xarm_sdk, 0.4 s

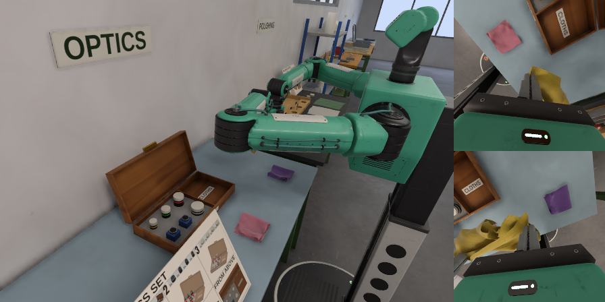R 485 -102 307, 1 1 -100, -27 -96 -1, 2. L 486 95 307, 0 -1 -100, 77 -64 1, 2. Base. Camera 154 1039 829, 38 -79 -48, -88 -46 6
right.set_servo_cartesian([485.3, -102.1, 306.9, -179.3, -0.6, -15.4])
right.set_gripper_position(16)
left.set_servo_cartesian([485.5, 95.3, 306.7, 179.5, 0.7, 50.1])
left.set_gripper_position(16)
base.move(0.0, 0.0, 0.0)

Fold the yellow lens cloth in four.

right.set_servo_cartesian([484.8, -103.5, 289.1, -179.9, -0.5, -15.2])
right.set_gripper_position(5)
left.set_servo_cartesian([485.6, 96.9, 288.6, 180.0, 0.4, 50.2])
left.set_gripper_position(14)
base.move(-0.1, 0.0, 0.0)
